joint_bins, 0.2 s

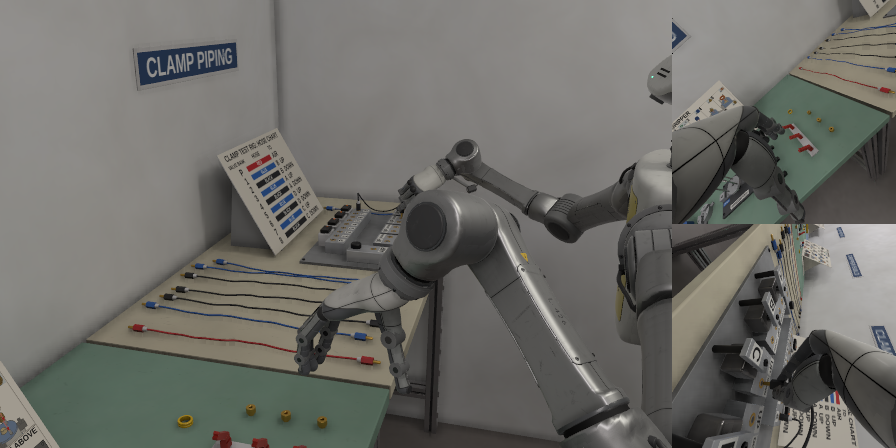R joints 31 50 10 64 -95 72 69, 733 -494 937, 72 -10 -69, 19 98 6, 0, tips 16 38 134, 18 60 136, 7 49 68, -11 47 60. L joints -12 70 48 135 81 -97 27, 403 528 1052, 0 0 -100, -100 0 0, 104, tips 9 10 133, 25 -112 135, 7 -113 135, -11 -113 131. Torso joints 649. Base. Camera 120 1146 1469, 43 -85 -32, -89 -45 -1

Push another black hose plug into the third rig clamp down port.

127 127 128 126 129 127 125 0 128 127 128 128 128 128 128 128 128 128 128 128 128 128 128 128 128 128 128 255 128 128 128 128 128 128 128 128 128 128 128 128 128 128 128 128
